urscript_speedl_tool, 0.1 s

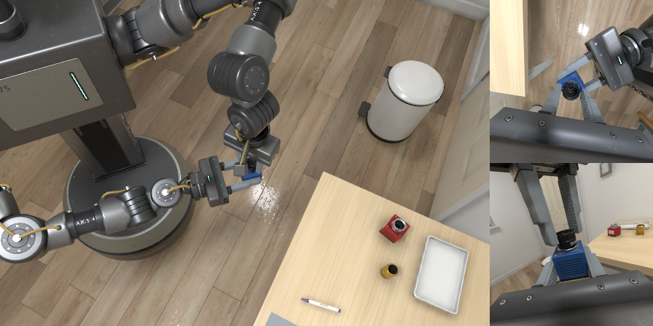R 30 830 389, 96 0 28, 28 0 -96, 45. L 24 780 387, 0 100 0, -87 0 48, 37. Camera 930, 1 90 44, 100 -1 0

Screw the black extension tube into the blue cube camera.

speedl(in_tool([0.000, 0.000, 0.000, 0.00, 0.00, 0.00]), a=5) # right
rq_move(174) # right
speedl(in_tool([-0.008, -0.008, 0.002, 0.00, -0.01, -2.12]), a=5) # left
rq_move(169) # left
